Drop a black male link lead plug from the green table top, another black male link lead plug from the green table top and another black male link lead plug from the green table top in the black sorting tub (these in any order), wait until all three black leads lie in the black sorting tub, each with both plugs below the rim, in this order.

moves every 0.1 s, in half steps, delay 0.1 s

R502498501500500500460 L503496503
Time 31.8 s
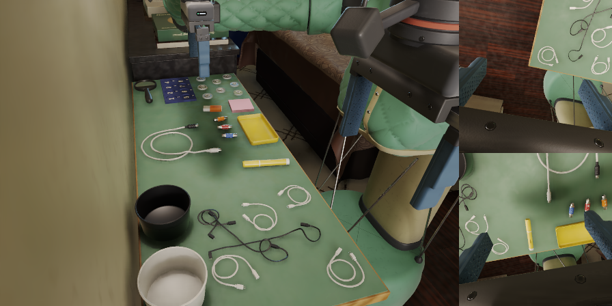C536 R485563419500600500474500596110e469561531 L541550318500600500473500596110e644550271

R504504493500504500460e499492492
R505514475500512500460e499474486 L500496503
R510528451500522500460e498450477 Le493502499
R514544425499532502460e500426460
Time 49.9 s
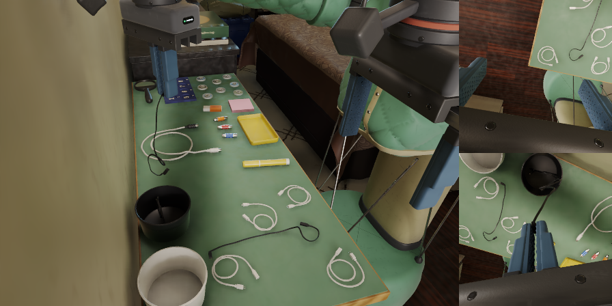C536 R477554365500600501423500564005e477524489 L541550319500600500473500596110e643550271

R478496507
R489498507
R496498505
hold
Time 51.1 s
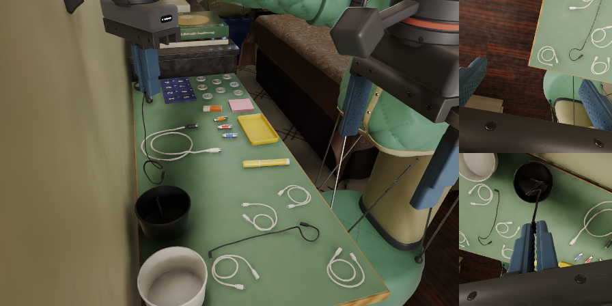C536 R471554367500600501423499564005e476524490 L541550319500600500473500596110e643550271

hold
hold
hold
hold
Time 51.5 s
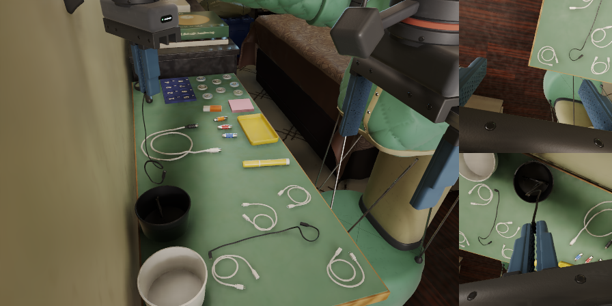C536 R471554367500600501423499564005e476524490 L541550319500600500473500596110e643550271

hold
hold
hold
R504516501
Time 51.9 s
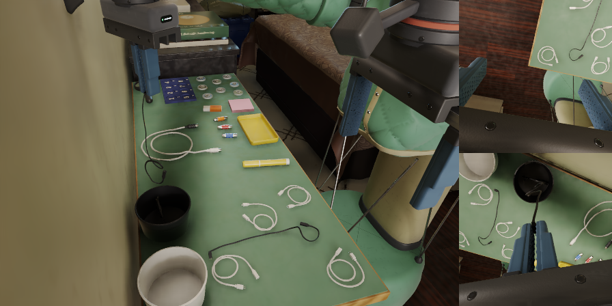C536 R471554367500600501423499564005e476524490 L541550319500600500473500596110e643550271

R507538501498502499500
R508554499
R510560501
R511566499e495540490
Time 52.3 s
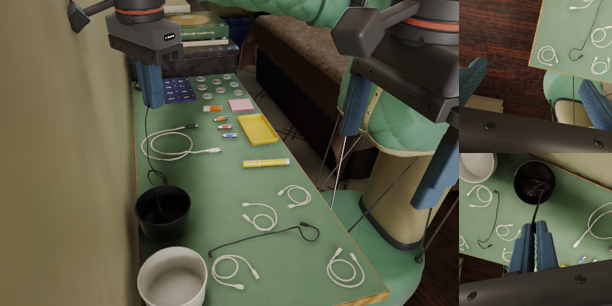C536 R472563366500600500424500565005e475531491 L541550319500600500473500596110e643550271

R511564499e495540493
R511566499e496540489
R508566499
R507566498
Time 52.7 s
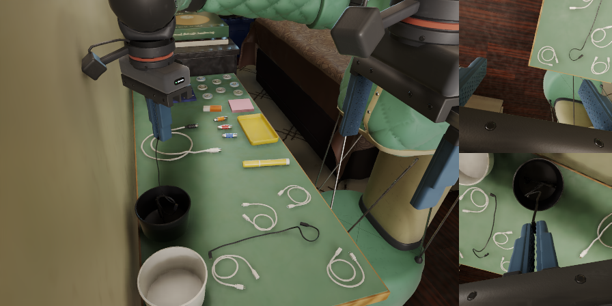C536 R474576366500600500424500565005e474536491 L541550318500600500473500596110e644550271

R507564498
R505566497
R503566497e500540484
R501564496e501538483
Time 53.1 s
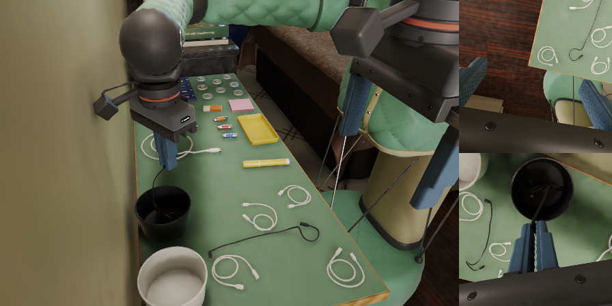C536 R475591365500600500424500565005e473545491 L541550319500600500473500596110e643550271

R502566494e502542488
R501566496e503544481
R501564496e502540486
R501568498
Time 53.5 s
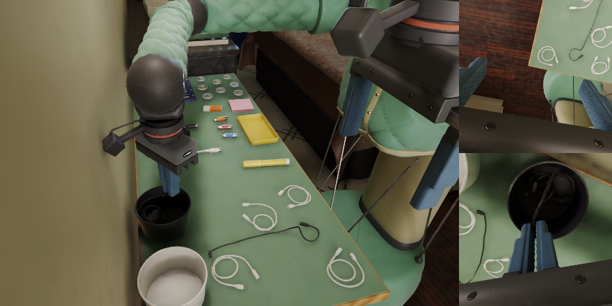C536 R475606363500600500424500565005e473552490 L541550318500600500473500596110e643550271

R503564500
R503558503
R500544503
R502526501
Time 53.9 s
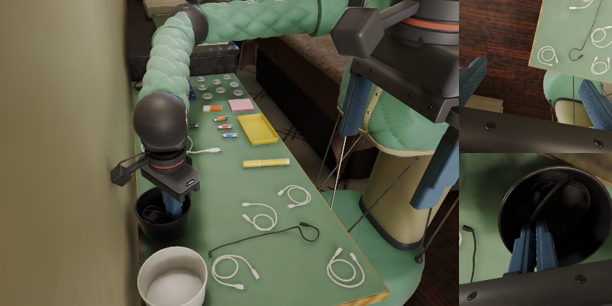C536 R475620363500600500424500565005e473560489 L541550318500600500473500596110e643550271

hold
hold
hold
hold
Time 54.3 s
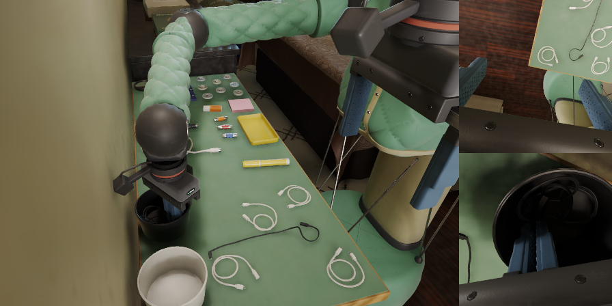C536 R475624362500600500424500565005e473562489 L541550318500600500473500596110e644550271

R500496503500500500514
R500496503500500500511
hold
hold
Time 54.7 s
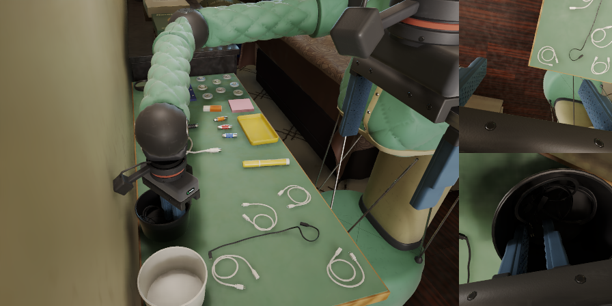C536 R475623363500600500424500565016e473562489 L541550318500600500473500596110e643550271

hold
hold
hold
hold
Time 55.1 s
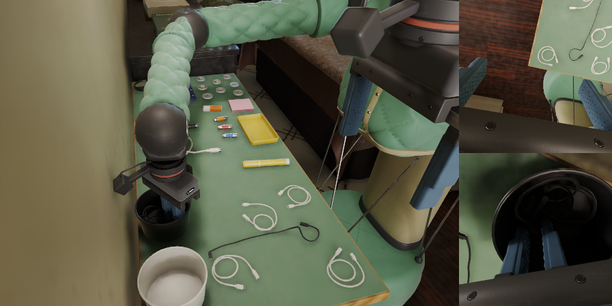C536 R475623363500600500424500565016e473562489 L541550318500600500473500596110e643550271

hold
hold
hold
hold
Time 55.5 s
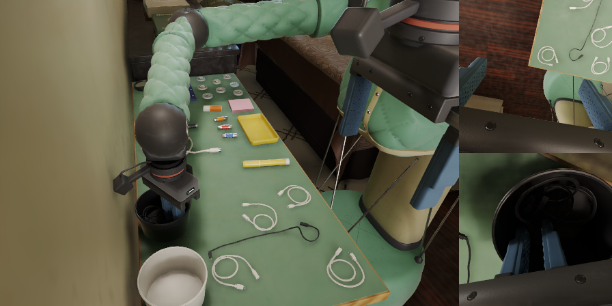C536 R475623363500600500424500565016e473562489 L541550319500600500473500596110e643550271

hold
hold
R502478501
R502454501e502480488
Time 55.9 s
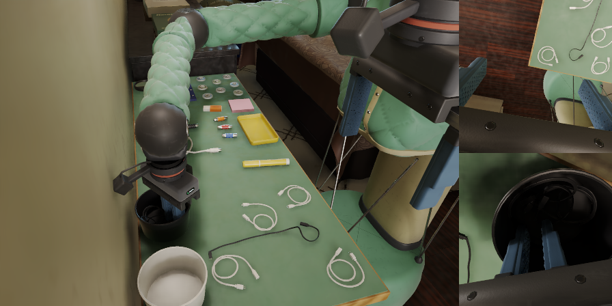C536 R475623363500600500424500565016e473562489 L541550318500600500473500596110e643550271

R502426501e502464488
R506410500497496500500e503460490 Le496504499
R517418486495476503500
R533448470492454506500
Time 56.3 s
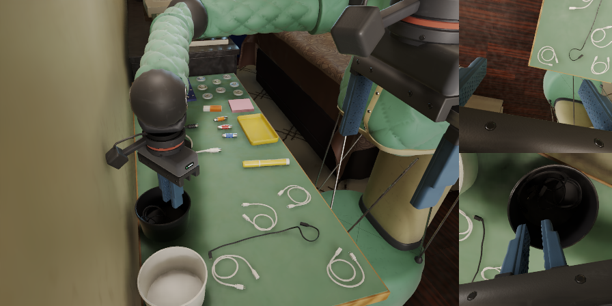C536 R476606361499600498419501559016e473553489 L542550319500600500473500596110e643550271

R542470457488440508500
R545490457485436506500
R547500456485436503500e508520472
R547502456485438503500
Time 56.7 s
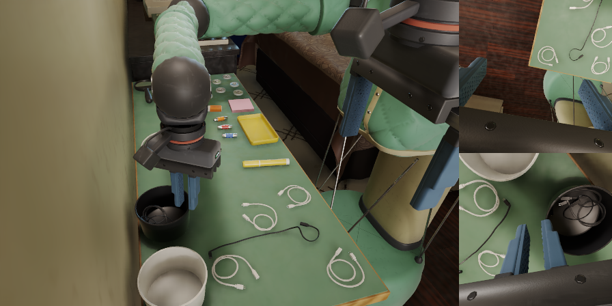C536 R484603353498599489403501523016e474553485 L541550318500600500474500596110e643550271

R546518461485442503500
R543540465487448500500
R525562479493468499500
R511576493e506550490
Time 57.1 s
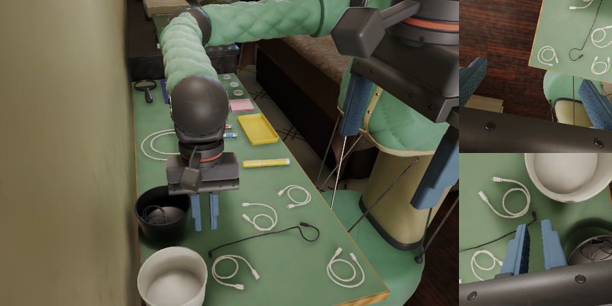C536 R494612344504598480402500481016e476562481 L541550318500600500473500596110e643550271

R502566501497498500500
R500546503
R500524503
R502504501
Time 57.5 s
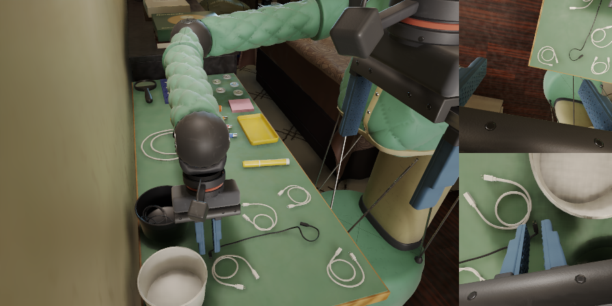C536 R493623344504598479402500480016e476567481 L541550319500600500473500596110e643550271

hold
hold
R502504504500502500500
R503512505
R503516505
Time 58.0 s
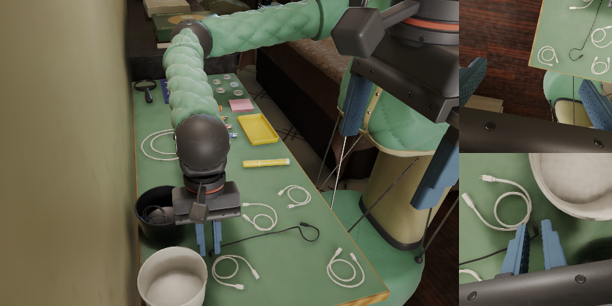C536 R494624344504598479402500481016e476568482 L541550318500600500473500596110e643550271

R502512501
R502508501
R502504501
hold
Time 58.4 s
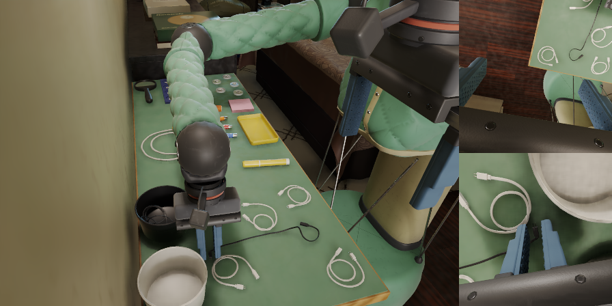C536 R494627344504598479402500481016e476570481 L541550318500600500473500596110e643550271

hold
R500498503500502500484
hold
hold
R503496503
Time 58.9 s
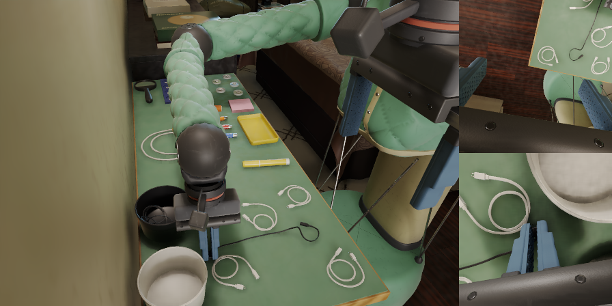C536 R494628344504598479402500482005e476570482 L541550319500600500473500596110e643550271

hold
R502496501
hold
hold
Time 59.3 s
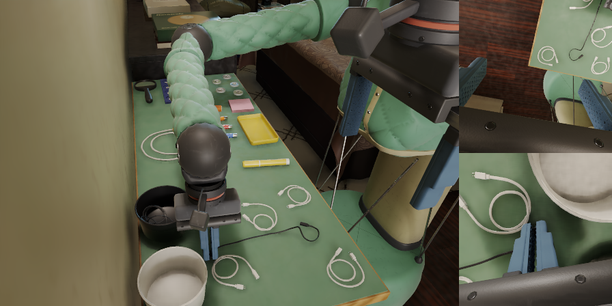C536 R494628344504598479402500482005e476570481 L541550319500600500473500596110e643550271

hold
R503484503502498501500
R507470504
R519444508500502500500e499470492
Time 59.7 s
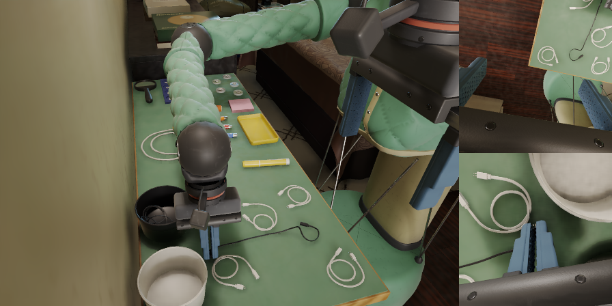C536 R494625345504598480402500481005e476569481 L541550318500600500473500596110e643550271

R534422516501506498500
R553398521503510500500
R572388527504514501500
R579386530504518501500
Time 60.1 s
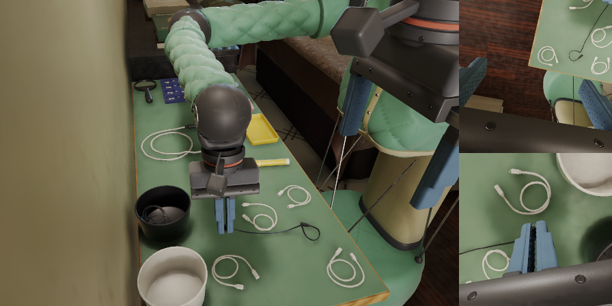C536 R505605349502598481401499488005e475557482 L541550319500600500473500596110e643550271

R582388533506522500500e505436488
R582386533507524498500e509428484
R581384532507526498500e514422478
R570386528507530498500
